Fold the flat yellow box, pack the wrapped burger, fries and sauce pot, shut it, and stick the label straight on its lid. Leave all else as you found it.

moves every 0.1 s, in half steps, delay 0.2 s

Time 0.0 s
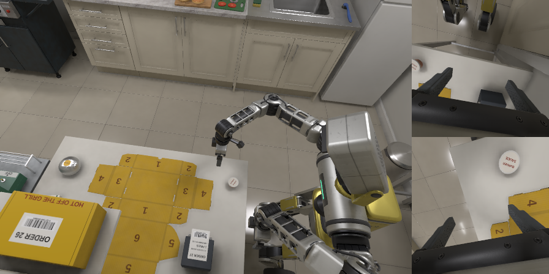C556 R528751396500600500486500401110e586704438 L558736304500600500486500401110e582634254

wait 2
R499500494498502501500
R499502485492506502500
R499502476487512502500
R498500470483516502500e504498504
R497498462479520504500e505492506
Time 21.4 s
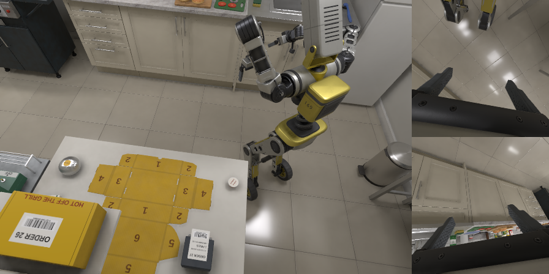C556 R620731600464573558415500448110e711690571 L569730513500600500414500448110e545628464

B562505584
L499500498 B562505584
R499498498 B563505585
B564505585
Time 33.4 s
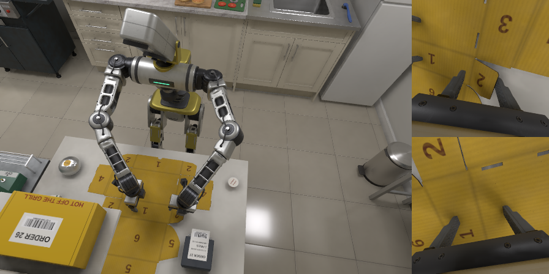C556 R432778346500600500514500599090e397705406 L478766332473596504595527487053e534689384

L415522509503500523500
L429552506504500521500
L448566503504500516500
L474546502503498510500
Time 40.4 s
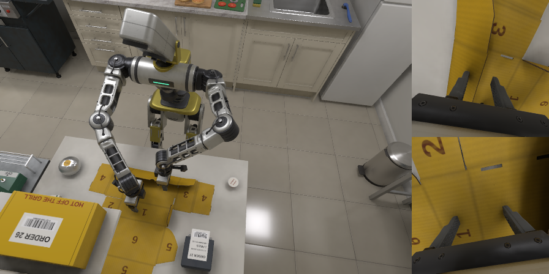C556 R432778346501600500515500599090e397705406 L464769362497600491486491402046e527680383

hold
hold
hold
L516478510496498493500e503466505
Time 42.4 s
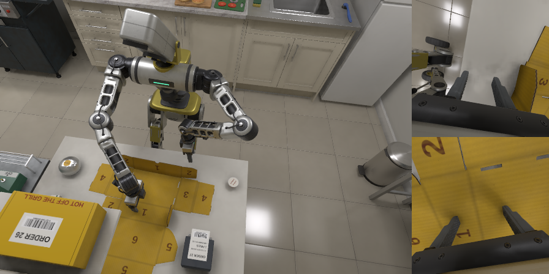C556 R432778346500600500515500599089e397705406 L493772403510598482486483402049e548687389

L514512435501510515512e574514546
L519514426503508514500e563502542
L511510423502508513505e536490527
L496504424502504508500
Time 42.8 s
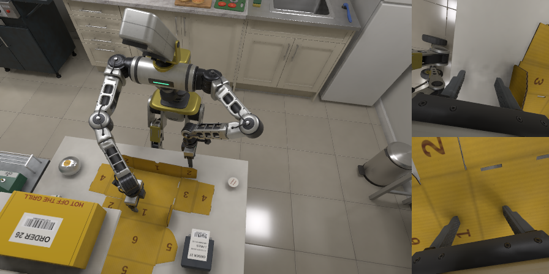C556 R432778346500600500515500599089e397705406 L494774396503598482483483403061e556689394

L481500427504502503504
L462496436504500500500
L445490452506500499500
L432484476512500496500
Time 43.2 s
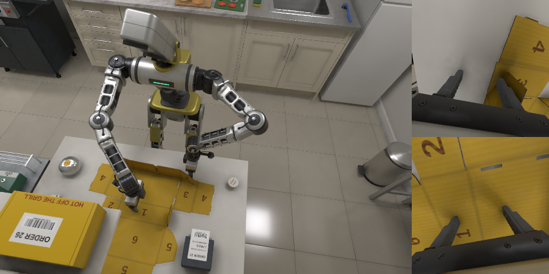C556 R432778346500600500515500599089e397705406 L494775380497599484481484403070e559687396

L427480496516500496490
L427480514517500498500
L432484520516500496500e437494476
L458492514
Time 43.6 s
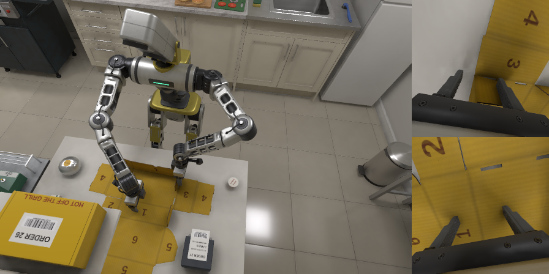C556 R432778346500600500515500599089e397705406 L480771374499600493481492402068e545686388

L486498503503500501500
hold
L502502499500500500479
hold
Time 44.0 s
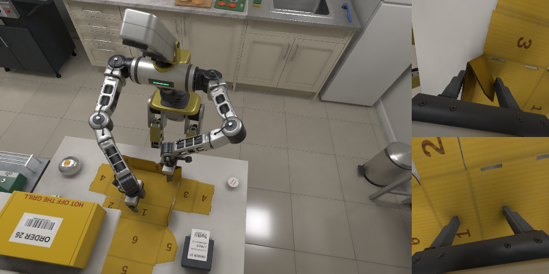C556 R432778346500600500515500599089e397705406 L470769378500600500481500402060e536685385

hold
L500502496
L500502496502500499490
L499502498502500499490
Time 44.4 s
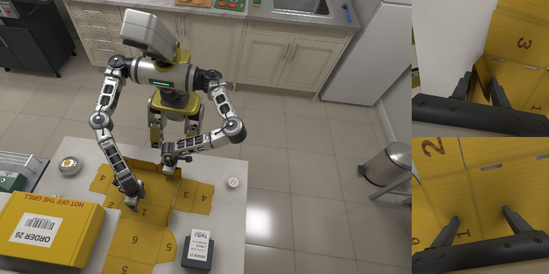C556 R432778346500600500515500599089e397705406 L471768378500600499481500402039e536685385

L499502498500500500490
hold
hold
L499502498500500500497
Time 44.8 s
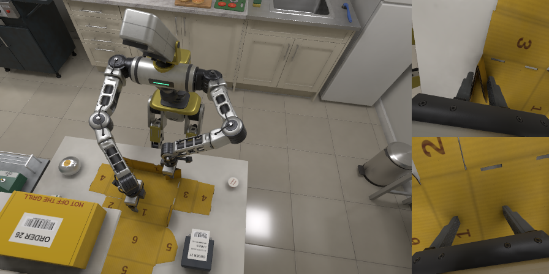C556 R432778346500600500515500599089e397705406 L471769377500600500481500402024e536685385

hold
hold
hold
hold
hold
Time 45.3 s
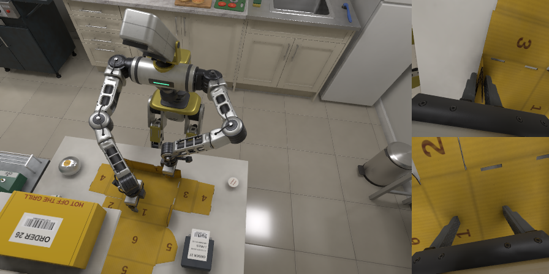C556 R432778346500600500515500599089e397705406 L471769377500600499481499402017e536685385

hold
hold
hold
L499504498
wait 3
R490472507499500503500e476472496 L507456501502500499540
R484420512498500505500 L512416496502500499540
R469386522496502506500 L494426470500500500539
R457394539498502505493 L471462436500502500519
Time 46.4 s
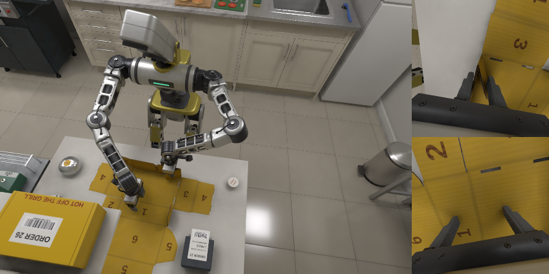C556 R431774347499600500515500599090e395703406 L471762377500600500481500402043e537683385

R454426565498502505500 L455496413e442508482
R463452592499502507491 L449518407500500500508e428520480
R475476611499502507500 L447524406e420526484
R481494619501502506491 L449528407498500501506e419534489
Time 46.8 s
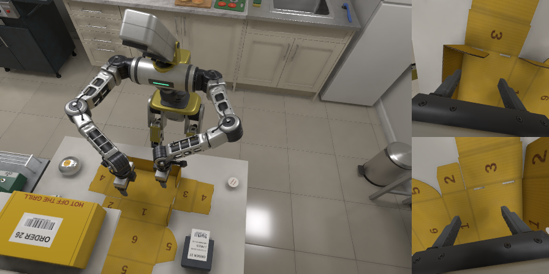C556 R423754359494600498516503599074e378690409 L464756363501600501480501402084e532680384

R483502622501502506500e443486537 L455546418e418546492
R484502624501504506491e452486535 L463566434e420558502
R485500623500504504500e458492532 L480580459e439560503
R484506620498502505494e465498529 L493584486e468550507
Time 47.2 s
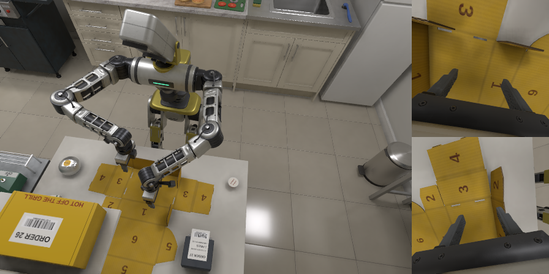C556 R419752385489599496517506598056e363686418 L453764344500600501480501402090e514688382

R484528606496502506500 L501570497
R483556587493502504500 L500546500
R482588554487500502500 L500526500
R483604524485500501500
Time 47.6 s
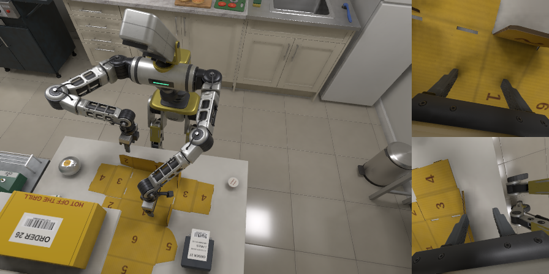C556 R416756409485599493519510598050e355686424 L452778341500600500481500402090e504699383

R492568506
R497522499
hold
hold
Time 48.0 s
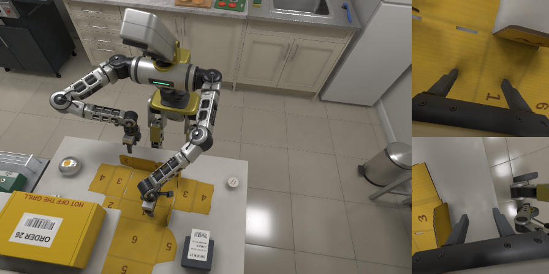C556 R414772415485598485519517597050e353697427 L452778341500600500481500402090e504699383

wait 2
R499500494
hold
R499502494
hold
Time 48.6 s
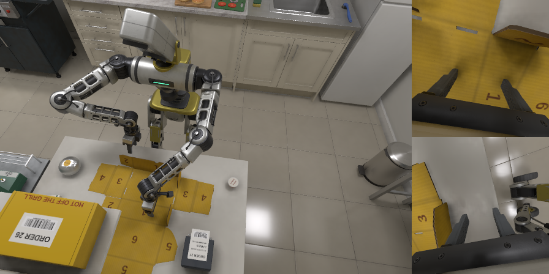C556 R414772415485598485519517597050e353697427 L452778341500600500481500402090e504699383

R499502498
hold
R488506481499498494509
R473514451496496484500
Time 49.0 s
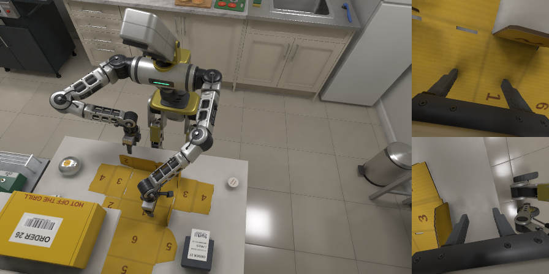C556 R413772414485598485519517597050e353697427 L452778341500600500481500402090e504699383

R467516429497496481506e463488543
R473510419498498487500e484482517
R493502419502498495504e509488487
R517496422505500497500
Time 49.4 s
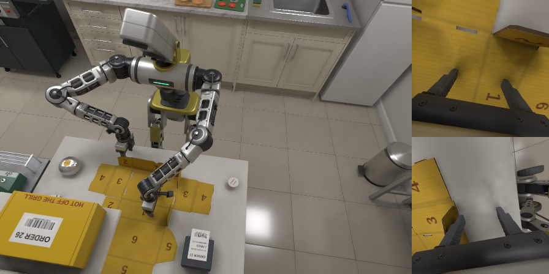C556 R408775403495598483519517597065e347695433 L452778341500600500481500402090e504699383

R543488434510500497500
R561480452514500497500
R573478472516500496491
R580480489516500496500
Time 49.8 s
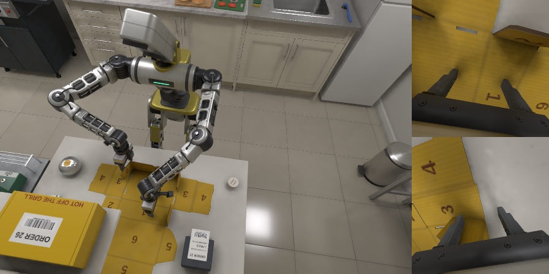C556 R413773388498599489519511598069e353694427 L452778341500600500481500402090e504699383

R564486497514500497500
R530494498
hold
hold
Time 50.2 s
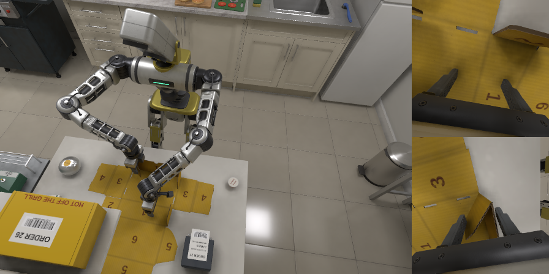C556 R428768386500600500519500598060e365694416 L452778341500600500481500402090e504699383

R498502496500500500479
hold
R498504496
hold
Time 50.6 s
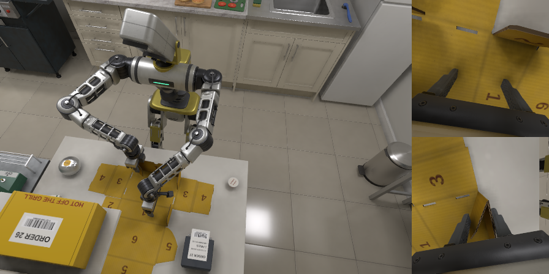C556 R428768386500600500519500598039e365694416 L452778341500600500481500402090e504699383

R499504498502500499490
R499502498502500499490
R498502496500500500490
hold
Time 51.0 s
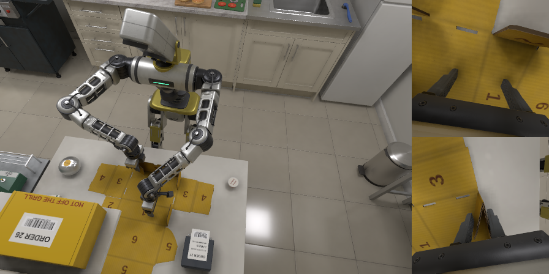C556 R428769386500600500519500598029e365694416 L452778341500600500481500402090e504699383

hold
R499502498502500499497
hold
hold
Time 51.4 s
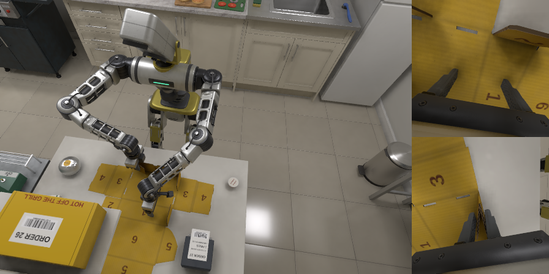C556 R428768386500600499519501598020e365694416 L452778341500600500481500402090e504699383

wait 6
R499504498
hold
hold
hold
R492456502501500502540e489468505 Le499510503
R481414503500504500540e478446513 Le499508503
R467420483502524499538 L500526500500500500500
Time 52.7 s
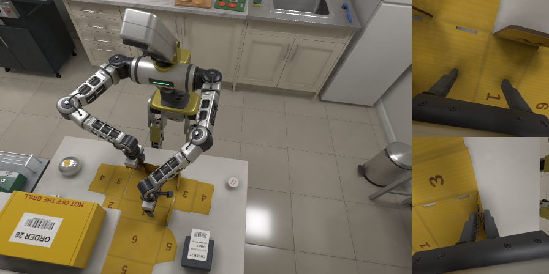C556 R428768386500600500519500598017e365694416 L452778341500600500481500402090e504699383

R452456461504544498500
R446486446503554496500
R445506443503556496500
R445514443503558496500
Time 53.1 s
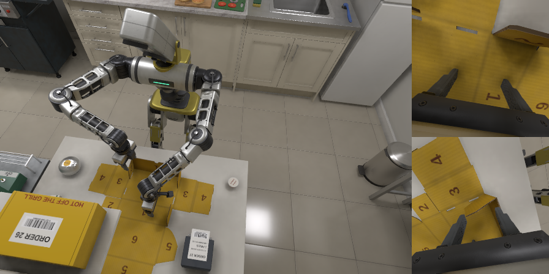C556 R419753382501600500541499591060e360686420 L452778341500600500481500402090e504699384

R446514442501558497500
R448516441502558499500e502506499
R453522441504558498500e508506494
R463532440503558496500e516514488
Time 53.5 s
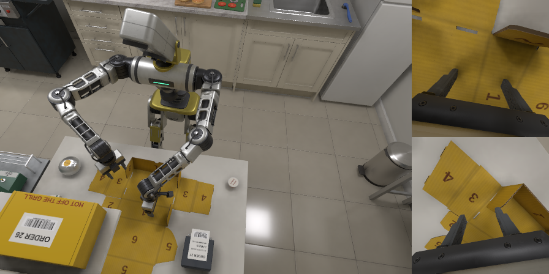C556 R409755371504600501573497569060e357688422 L452778341500600500481500402090e504699383

R474542439501558497500
R483548439501558497500
R488552439501558497500
R488554439501558497500
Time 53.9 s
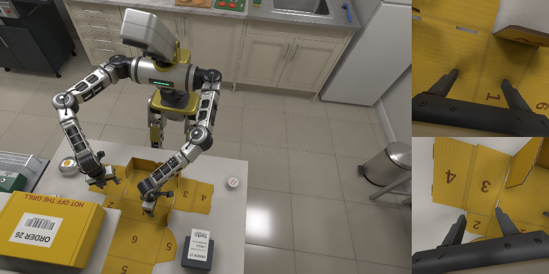C556 R400762357507600500597493524060e361691419 L452778341500600500481500402090e504699383

R489552443501554497500
R493534463502532499500
R497512486500510500500
hold
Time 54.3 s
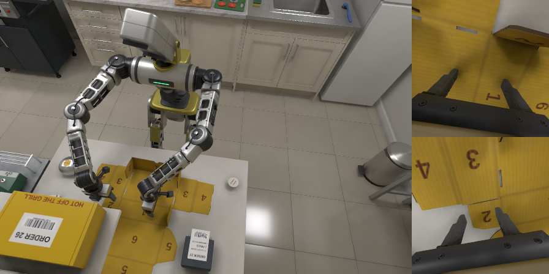C556 R397772346509600498599491486060e371699413 L452778341500600500481500402090e504699383

hold
R501524497
R503540496
R509530496
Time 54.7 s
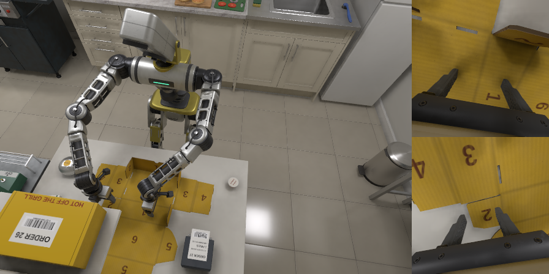C556 R397773345509600498598491481060e373700412 L452778341500600500481500402090e504699383

R514508493 L498526501
R515496495
R511486495 L496526502
R515474495 L494526501
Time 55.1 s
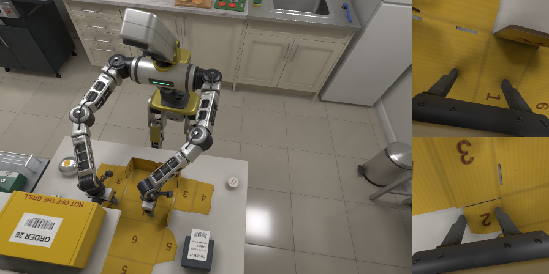C556 R398778344508600498598492481061e376703412 L452778341500600500481500402090e504699383

R520468495e499476494
R526466494
R526470494
R505490497500498491500 L496526502
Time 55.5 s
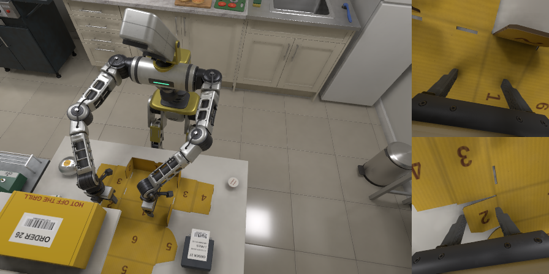C556 R399772344507600498598493481061e375700411 L452778341501600500481500402090e503699384

R482514500498498487500 L500526500
R474538502498500483500
R480550501497500481500
R499538498498500487500
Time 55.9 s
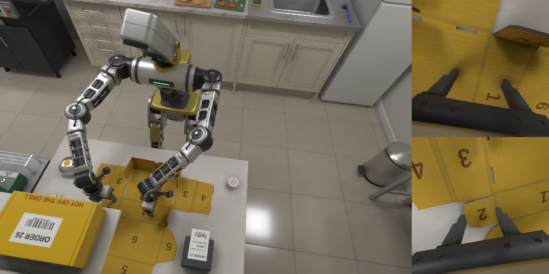C556 R398771344513599497597487482060e373699412 L452778341500600500481500402090e504699383

R513512494499500494500
R519492493
R517478494500500496500
R534454492499500489500
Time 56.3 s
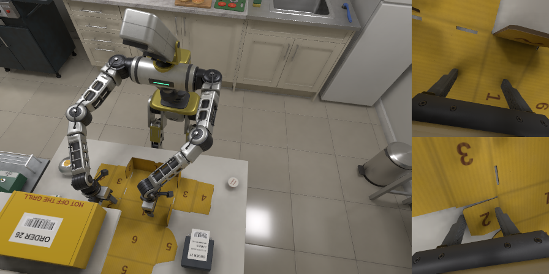C556 R398776344521598496596479482060e371704414 L452778341500600500481500402090e504699383

R553434489498500483492e495470498
R575440485496498479500
R588462483496498478491
R588492483497500477500
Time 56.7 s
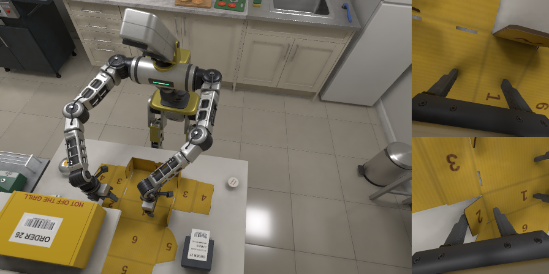C556 R406764343528596494594471482053e370699414 L452778340500600500481500402090e504699383

R583522483497500477500
R571552485496500479500
R552568488496500484500
R525548492499500489500
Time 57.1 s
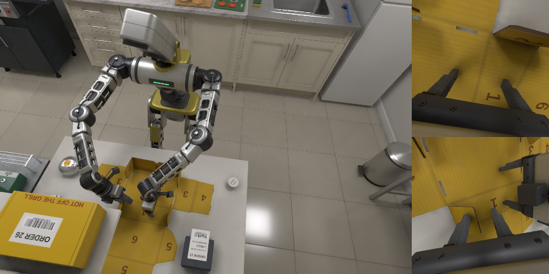C556 R425764339544589492588455484044e376702411 L452778340500600500481500402090e504699383

hold
hold
R499504498
hold
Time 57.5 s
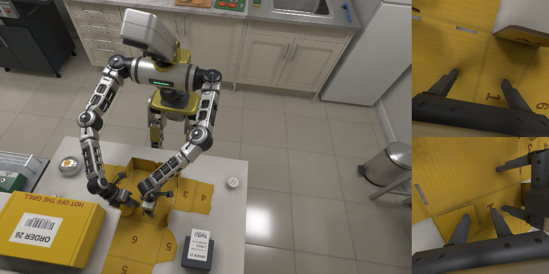C556 R429772338550586491585450484044e382709410 L452778340500600500481500402090e504699383

hold
hold
R499506498
hold
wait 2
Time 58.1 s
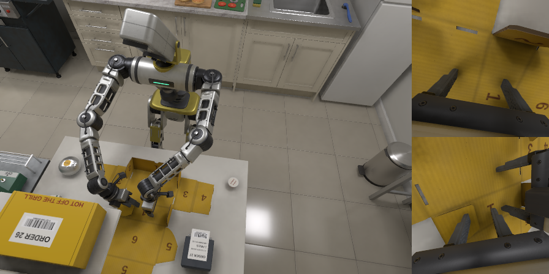C556 R429772338549586491585450484044e382709411 L452778340500600500481500402090e504699383

R474468502502500508500e474468502
R447438506504500521500e460440500
R431452501507500537500
R429486497510500551496
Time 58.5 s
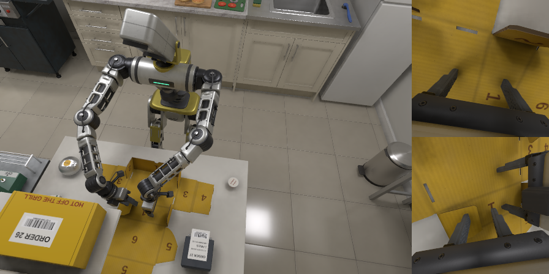C556 R426767339545589491587454484044e380707411 L452778340500600500481500402090e504699383

R436512492511500557500
R446526486511502553460
R470520488507500532500
hold
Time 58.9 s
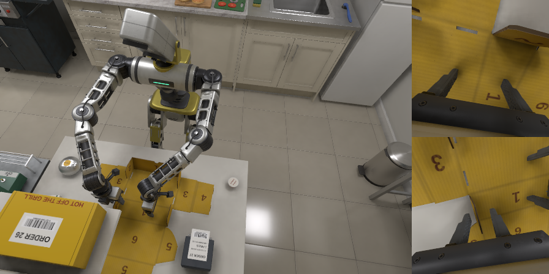C556 R411765339509600498598490482025e382697408 L452778340500600500481500402090e504699383

L501526502
hold
hold
L501492502503472496500
R498506496498500501500 L502460504505446493500
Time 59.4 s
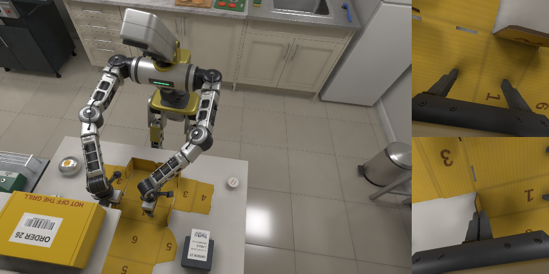C556 R409766339500600500598500482002e389697406 L452778340500600500481500402090e504699383

R499502503487500502500 L500438500504444494500
R500498509475500504500 L501438502504450494500
R500496513467500505500 L501440502504450494500
R501496515463500507500e431466528 L500434500505444493500
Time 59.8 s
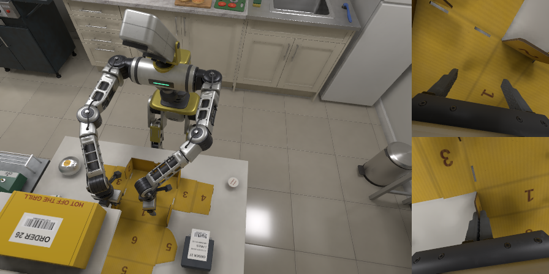C556 R409765338499600497598500482002e386696407 L452771341503600503511503401090e503695383

R503496519461500506500 L505432497505438493494
R504498521461498506500 L513438494505436493500e494466501
R504498522461498506500 L527454487507436492481e499476503
R505500524461498506500 L542472477506436490500e501492502
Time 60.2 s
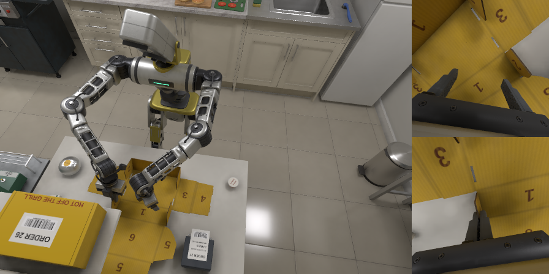C556 R409763342494595471598501481002e371689413 L452756341506599509552504415088e503688383

R505502524461498506500 L556488468504436491482e506504499
R507504523461498506500 L563496464505438493500e502508499
R507504519467498505500 L558512469505444493494e498518501
R505504511483500502500 L541544484504460494500
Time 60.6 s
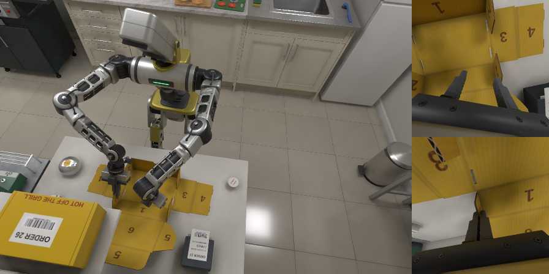C556 R410762347489582443598501481002e364687417 L461748336506599516587503450051e503685383

L527566500503476496500
L513558505
L503538505500498500460
L500518504500500500460
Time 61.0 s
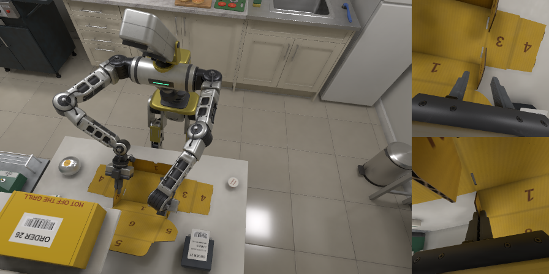C556 R411762349486572432598501481002e362690418 L471757332504598521598500481045e504692383

L500504500498500501485
hold
L502502499499500498500
hold
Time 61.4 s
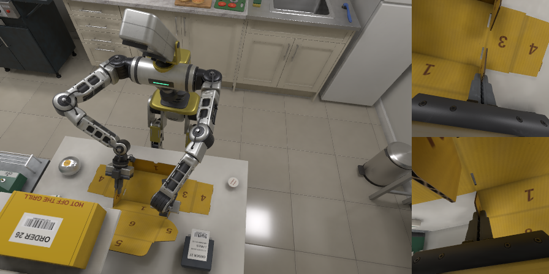C556 R411762349487572432598501481002e362690418 L471761333503598521598501482002e505694383

hold
R500502500500500500540
R500502500500500500540
R500502500499500498532
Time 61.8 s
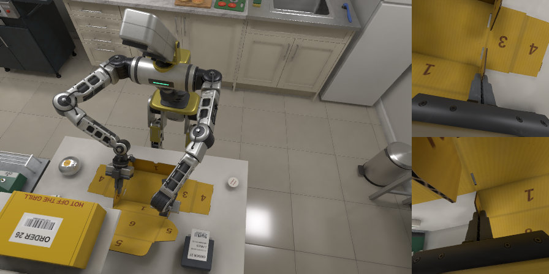C556 R411762349487572432598500481002e362690418 L471761333504598521598500482002e505694383

hold
R503502514506500499500 L499502498494502501500
R503508547523500497500 L500502504485502501500
R505512569535498494500 L503502510477500503500
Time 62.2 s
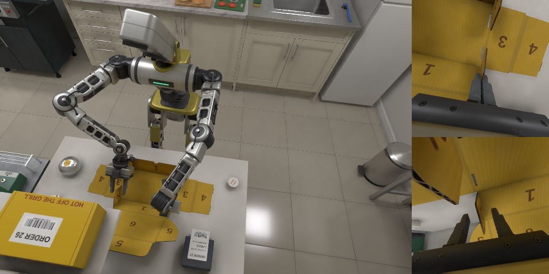C556 R411762349487572432598500481046e362690418 L471761333504598521598500482002e505694383

R504508549524498495500 L503506514473500504500
R502502517 L504510516471500505500e566468503
L504514516471500505500
L504516516473502504500
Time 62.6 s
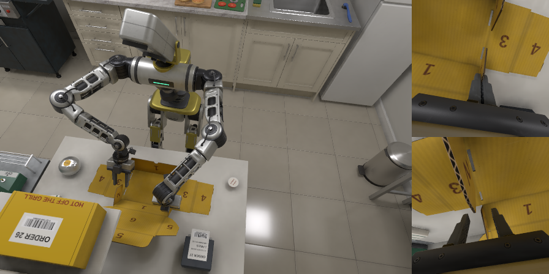C556 R412764360490583445598500482046e359688421 L472761335502599510598500482002e519688382

L504518516473502504500
L504520516473500504500
L504522516473500504500
L504522516473502504500
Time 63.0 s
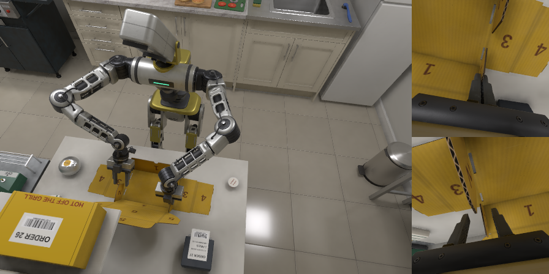C556 R412764361491583446598500482046e359688421 L472761339497599485598500482002e530682384

L504524518475502504500e516494505
R500504500 L504524518477500503500
R502510513 L504526518477500503500
R504518527e499504498 L504526518477500503500e519528502
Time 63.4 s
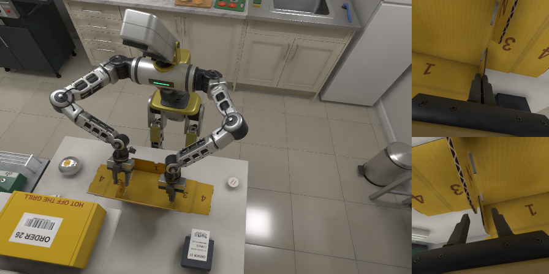C556 R412764361491583446598500482046e359688421 L473762343493593463598500482002e537679386

R505522533 L505526515479502504500e517544503
R507520532 L505526515481502503500e513542503
R504514521 L503522510489500501500
hold
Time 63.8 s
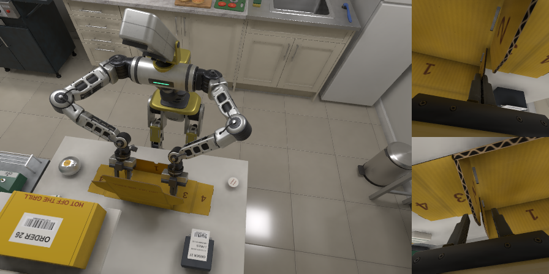C556 R413767366491583446598500482046e358690421 L474764346489582443598500482002e541683387

hold
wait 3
R500498500
R500496500
hold
